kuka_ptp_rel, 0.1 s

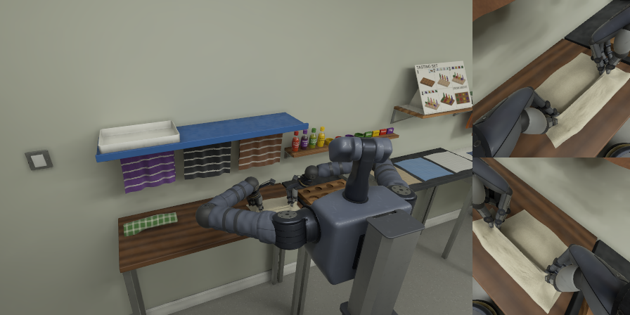R joints 89 36 -106 97 75 -48 56, 551 -73 882, -26 17 -95, 93 30 -21, 0, tips 14 44 124, 21 51 126, 4 49 127, -12 47 122, -27 49 109. L joints 73 43 -84 101 67 -61 53, 545 108 891, -25 -19 -95, -95 23 20, 0, tips 14 -43 125, 25 -48 125, 6 -49 127, -10 -43 56, -22 -42 51. Torso joints 683. Base. Camera -568 616 1816, 84 -29 -45, -32 -95 -1

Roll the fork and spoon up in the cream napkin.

R: PTP_REL {A1 0.03, A2 -0.03, A3 0.03, A4 -0.03, A5 0.06, A6 -0.03, A7 -0.03}
R: SET_thumb({thumb_x -0.4, thumb_y -1.2, thumb_z 0.3})
L: PTP_REL {A1 0.04, A2 -0.03, A3 0.03, A4 -0.11, A5 0.09, A6 -0.01, A7 -0.11}
